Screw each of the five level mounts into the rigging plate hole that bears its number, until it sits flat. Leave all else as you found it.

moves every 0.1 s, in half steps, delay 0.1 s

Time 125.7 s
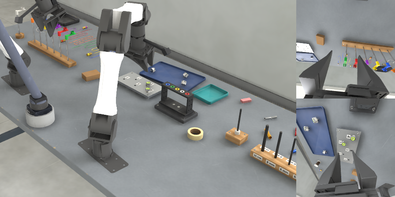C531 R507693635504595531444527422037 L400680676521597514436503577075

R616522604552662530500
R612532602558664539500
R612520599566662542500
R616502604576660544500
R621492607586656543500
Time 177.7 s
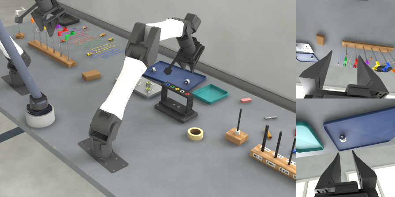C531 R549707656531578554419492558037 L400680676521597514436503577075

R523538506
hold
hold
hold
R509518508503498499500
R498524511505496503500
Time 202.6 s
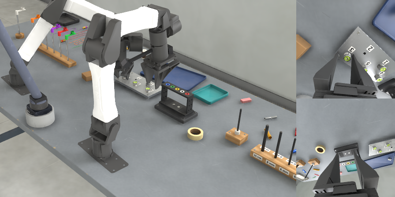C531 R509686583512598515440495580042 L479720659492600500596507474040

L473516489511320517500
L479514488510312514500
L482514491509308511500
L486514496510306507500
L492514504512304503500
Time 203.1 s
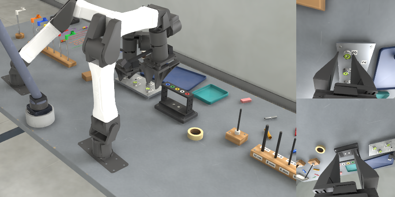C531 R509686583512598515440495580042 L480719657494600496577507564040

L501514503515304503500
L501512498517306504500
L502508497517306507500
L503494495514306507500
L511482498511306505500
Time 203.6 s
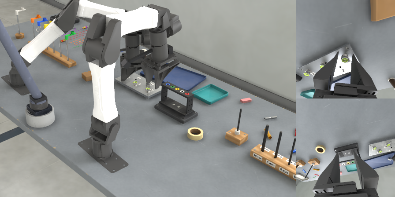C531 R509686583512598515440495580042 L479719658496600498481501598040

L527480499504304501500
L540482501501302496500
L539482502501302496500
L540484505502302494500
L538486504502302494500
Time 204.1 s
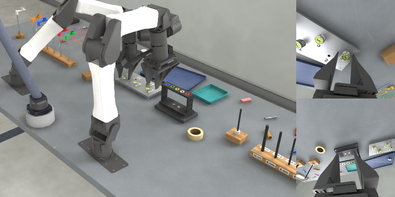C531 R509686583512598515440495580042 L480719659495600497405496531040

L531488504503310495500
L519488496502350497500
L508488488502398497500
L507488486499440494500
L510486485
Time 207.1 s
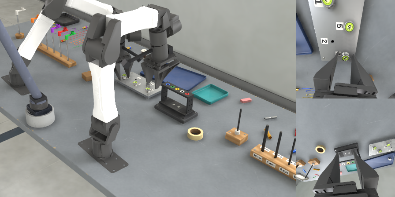C531 R509686583512598515440495580042 L480719657494600496419493442040

L503474495497506498500
L505472496
L506470494498506496500
hold
hold
L502482494497504498500
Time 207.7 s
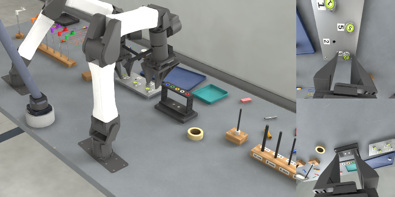C531 R509686583512598515440495580042 L481718657495600496418493443040

hold
L502482494497504498477
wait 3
L505482496498502496496
hold
L502484497498510496500
L484494499493548500500
L467504502491592503500
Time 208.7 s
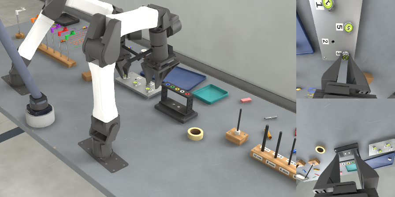C531 R509686583512598515440495580042 L480718657494600495418493443019

L461508505488634504500
L458508508487662506500
L458508508488680507500
L461510508490690508500
L469512510492694504500
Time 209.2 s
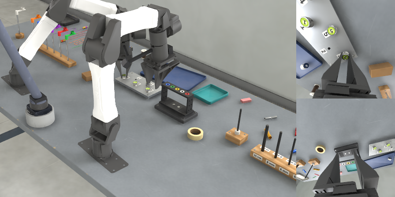C531 R509686583512598515440495580042 L480718658495600496400495501019

L476516518496694502500
L486518522498696499500
L494522523499696497500
L496522517495696497500
L497520512493694500500
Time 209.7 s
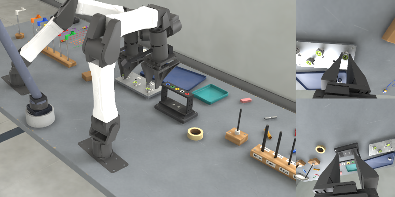C531 R509686583512598515440495580042 L480717658498600497450501587019

L500506514496694502500
L509492516500694500500
L523492516505694496500
L537492513507696490500
L540492508506696487500
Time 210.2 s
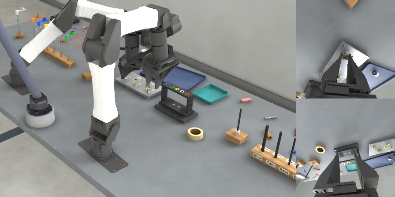C531 R509686583512598515440495580042 L480717658497600497550504586019

L542494502504698486500
L541494496501696484500
L539492492498688484500
L527492499497646486500
L514492507496598488521
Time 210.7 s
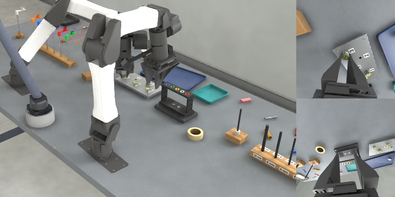C531 R509686583512598515440495580042 L480718659495600498600505499019

L512492508497558491500
L511490505
hold
L509486504498502492500
L488494499502462501500
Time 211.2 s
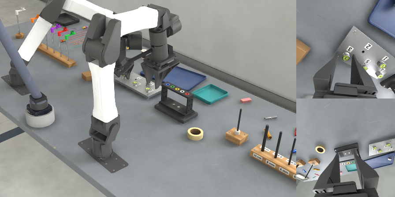C531 R509686583512598515440495580042 L480719659495600498592504460040

L470502494508414510500
L463500490512370515500
L469498489514340514500
L472500491514324514500
L470502494514314514500
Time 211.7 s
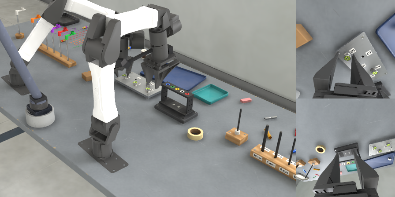C531 R509686583512598515440495580042 L479718659494600498600506499040

L476502493509308511500
L488504489506306506500
L500506493503304499500
L508506491502302497500
L507506493506304499500
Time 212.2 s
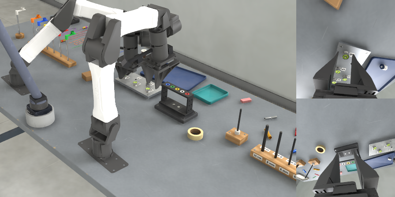C531 R509686583512598515440495580042 L479717659497600497553504585040

L506502494509304504500
L506490494510304507500
L505480496507304507500
L521480497501304506500
L536480500497304498500
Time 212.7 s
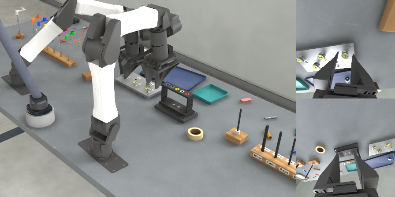C531 R509686583512598515440495580042 L480716659499600498451501587040

L537482503497302498500
L534480506498302496500
L539478507502302494500
L536480507503312492500
L522482496502354494500
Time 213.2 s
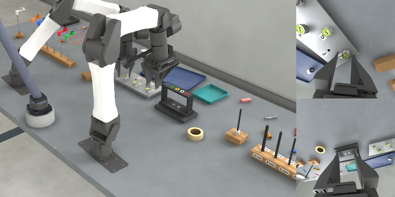C531 R509686583512598515440495580042 L480717659495600497400495499040

L510484485502402494500
L509484482500442493500
hold
hold
hold
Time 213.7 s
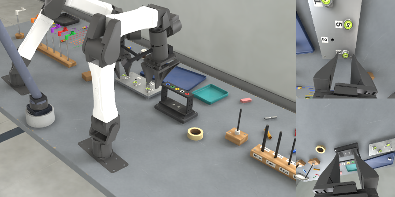C531 R509686583512598515440495580042 L479718658494600497418493443040

L514480493499494490476
hold
hold
hold
L507482493498506492500
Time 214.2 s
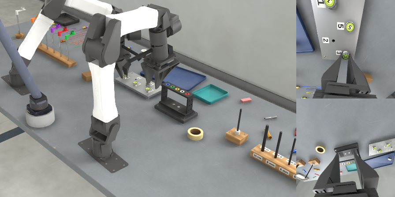C531 R509686583512598515440495580042 L480718657495600497420494441019

L492492502494542498496
L474502509491586506500
L468506515488630507500
L467506514487662508500
L467508509487678508500
L469510506487688506500
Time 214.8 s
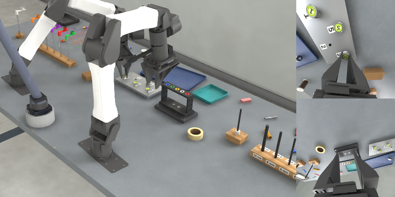C531 R509686583512598515440495580042 L480718658494600497403494478019

L476512508491692503500
L482514512493694500500
L488516518494696498500
L493516517495696497500
L499506512494696494500
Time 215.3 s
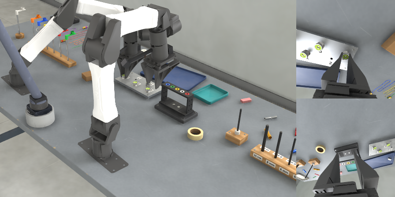C531 R509686583512598515440495580042 L480717658496600497430499572019

L507496507495696489500
L511492505494696491500
L517492504496698495500
L528492502498698489500
L538494497498698484500
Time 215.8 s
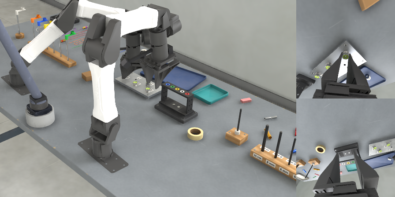C531 R509686583512598515440495580042 L480717658498600497529504596019

L542494492498700482500
L541496486497700483500
L539496485495700482500
L536494486495692482500
L524492492494650484500
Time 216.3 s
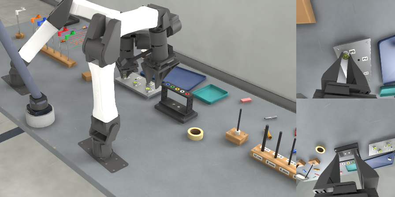C531 R509686583512598515440495580042 L480718658495600497598505521019

L513492502494600487521
L509490504
hold
hold
L513482502497502491500
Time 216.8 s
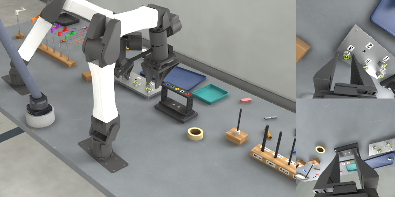C531 R509686583512598515440495580042 L479720658494600497592505461040

L492488497502460501500
L474498492508414510500
L471496490513372513500
L472496491517342514500
L473502497519324515500
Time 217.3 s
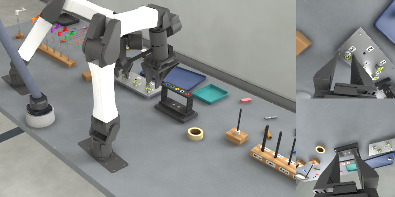C531 R509686583512598515440495580042 L479718658494600497598505482040

L471502504518314517500
L480502501513308513500
L489502495507306507500
L492502497508304503500
L493502496508304503500
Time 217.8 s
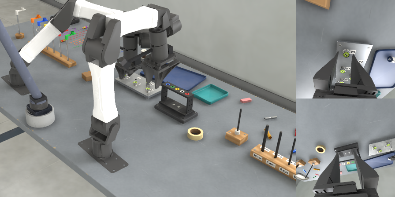C531 R509686583512598515440495580042 L480717658495600497570505571040

L496504495508304506500
L501502498511304505500
L506492499508304506500
L512484501507304504500
L523482501502304501500
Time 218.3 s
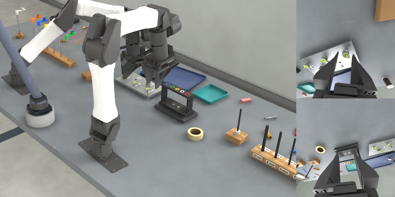C531 R509686583512598515440495580042 L480716659499600498471502596040

L531484501496304499500
L529482503497302498500
L538478508499302494500
L540476508503302492500
L537478506503312492500
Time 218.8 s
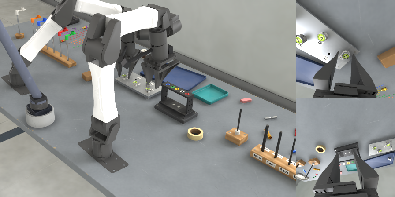C531 R509686583512598515440495580042 L480718659495600497402496521040

L523482494502352494500
L510486485501402496500
L509486482
hold
hold
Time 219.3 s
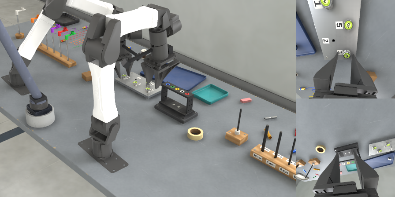C531 R509686583512598515440495580042 L480718658494600497416493446040

hold
L514478493499494490477
hold
hold
hold
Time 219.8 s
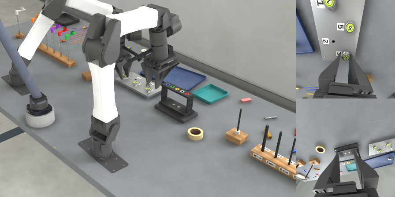C531 R509686583512598515440495580042 L480719657494600496419493441019

L512478493499498490496
hold
L509480494498504492500
L493494500497542498500
L476506508492586504500
L468508512488630507500
L465508513489662509500
L466508511487680508500
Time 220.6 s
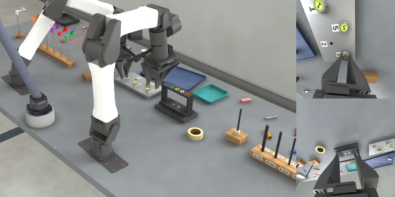C531 R509686583512598515440495580042 L480719658494600497408494461019

L468510508488688507500
L474510509491692503500
L481514514493694500500
L486516517494696498500
L491518518494696498500
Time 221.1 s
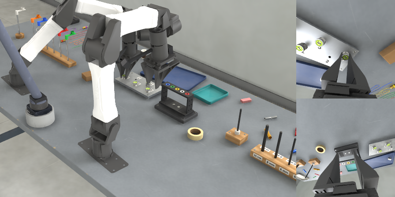C531 R509686583512598515440495580042 L480718658495600497417497555019

L497518512491698499500
L503518507489696498500
L518508505493698493500
L534496503497698486500
L540494501498698484500
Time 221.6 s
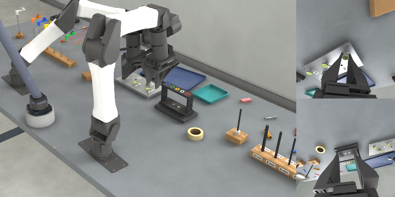C531 R509686583512598515440495580042 L480718658497600497508503600019

L543494497498698482500
L544496491496698481500
L542496487496700481500
L542496485495698482500
L538494487495690482500
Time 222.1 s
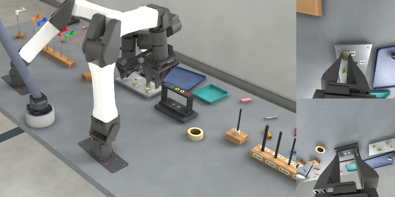C531 R509686583512598515440495580042 L480718658496600497591505541019

L526494493494650484500
L514492500493602486521
L513490502
hold
hold
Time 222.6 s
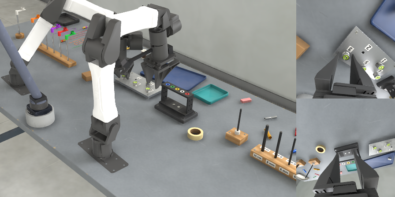C531 R509686583512598515440495580042 L480720659494600497593504464040

L512484501498502492500
L492492497503460499500
L473498494508414510500
L470498492514372514500
L473496494517342514500
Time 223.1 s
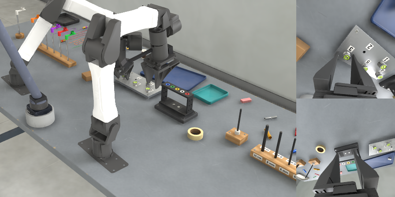C531 R509686583512598515440495580042 L479720658494600497595505468040

L475500498520326513500
L471500504519314515500
L478500500513308513500
L490500493509306508500
L493502496507304504500
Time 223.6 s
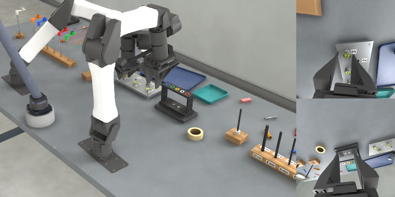C531 R509686583512598515440495580042 L480718658494600498583506555040

L494500494508304503500
L496492495507304500500
L501482498508304498500
L500480500509304504500
L499478502506304509500
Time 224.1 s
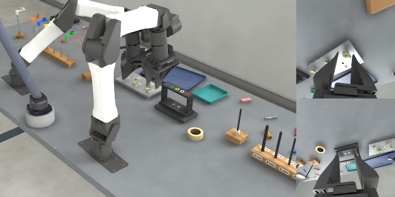C531 R509686583512598515440495580042 L480716658499600497492503600040

L514480500501304506500
R499490490 L533482498496304499500
L539480499498304496500
L544478503500302493500
L542478506501302491500
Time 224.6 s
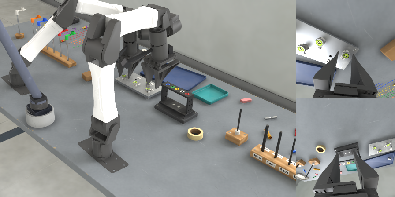C531 R509686583512598515440495580042 L480717658495600497409497541040

L536480507502310494500
L522482500502352494500
L511484491501400496500
L509484487
L511482488
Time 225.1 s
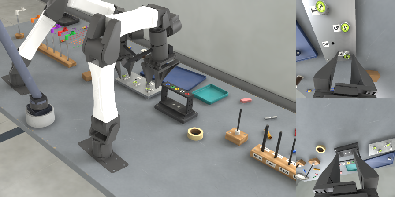C531 R509686583512598515440495580042 L481718658495600497413494452040

hold
hold
L514478490499494490476
hold
hold
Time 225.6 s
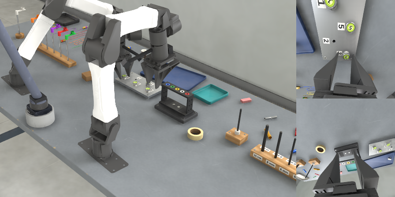C531 R509686583512598515440495580042 L481718657494600497420493441029

hold
L512480493499506490500
L492494502495542497496
L472506510492588504500
L467508514489630505500
L465508513490662508500
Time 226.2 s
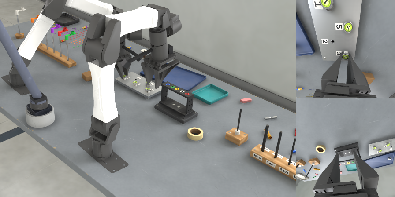C531 R509686583512598515440495580042 L480718658494600497415493448019

L464510510488680507500
L468510508488690507500
L474514509492694504500
L484516516494696501500
L488518518494696501500
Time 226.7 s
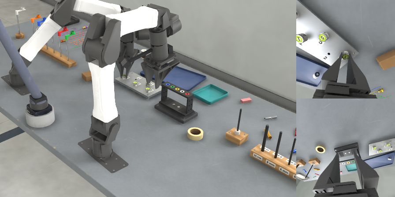C531 R509686583512598516440495580042 L480718658495600497407496537019

L492516519496696499500
L500504514494696494500
L509494508495696489500
L523492506496696488500
L534494503497696486500
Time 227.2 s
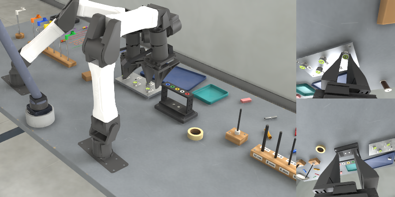C531 R509686583512598516440495580042 L480718658498600498487502599019

L539496499498698484500
L541496496498698482500
L542496492496700481500
L542498487495700482500
L541496486495700482500
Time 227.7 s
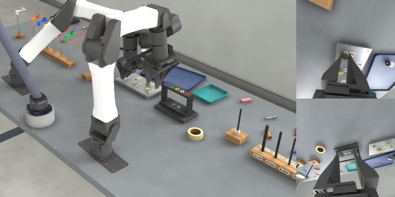C531 R509686583512598516440495580042 L480718658497600497580504560019

L535494487494692484500
L525492495494650484500
L513490502494600487521
L512490503
L512488501495532489500
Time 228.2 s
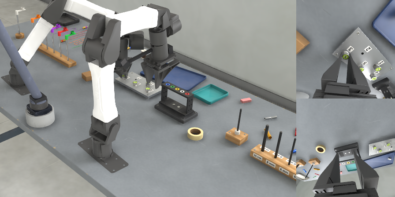C531 R509686583512598516440495580042 L480719659495600497596504471019

hold
L512484501497502491500
L492490497502462501500
L473498494508416510500
L470496492513372513500
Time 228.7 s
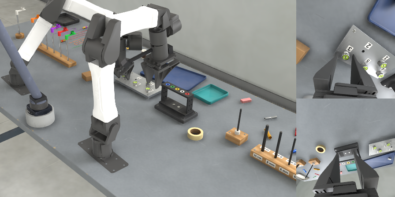C531 R509686583512598516440495580042 L480720659494600497592504461040

L471496493517342514500
L472502498519324515500
L469504503519312515500
L477504502514308512500
L492504497510304507500
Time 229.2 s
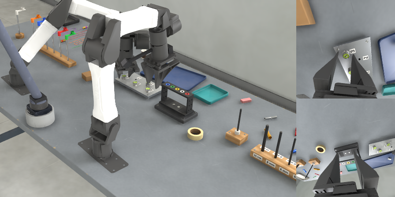C531 R509686583512598516440495580042 L480718658494600498593506537040

L503504499507304500500
L507506497507304497500
L496506495509304504500
L492508494511304509500
L501496496509304508500
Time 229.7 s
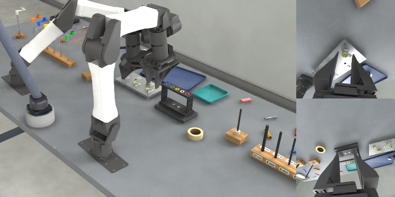C531 R509686583512598516440495580042 L480717659499600497513503599040

L511482498507304504500
L524482499500304500500
L533482501496304499500
L533482505497302498500
L540478508499302494500
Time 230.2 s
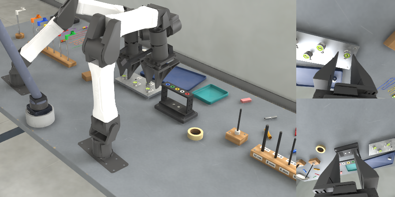C531 R509686583512598516440495580042 L481717658497600498420499560040

L539478507503302492500
L534478503502310494500
L521482494502352494500
L510484485501400496500
L508486484
